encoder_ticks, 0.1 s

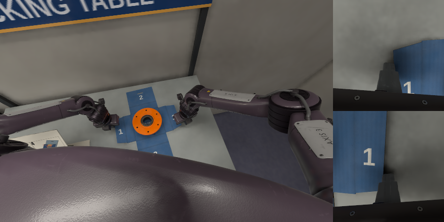R joints 66 9 -113 69 -50 -17 -68, 465 -5 19, 13 7 -99, 60 -80 2, 0. L joints 17 67 -58 97 -45 -33 -61, 358 367 18, 13 8 -99, 34 -94 -3, 0. Torso joints 898. Base. Head 12 62. Camera 116 15 772, 46 9 -88, 20 -98 0
2802,2152,766,2831,1484,1851,1270,0,2240,2807,1386,3152,1537,1678,1351,0,898,0,0,2048,2179,2753

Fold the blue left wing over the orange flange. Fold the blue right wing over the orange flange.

2793,2235,768,2933,1598,1806,1265,0,2182,2853,1366,3221,1720,1636,1324,0,898,0,0,2048,2179,2753
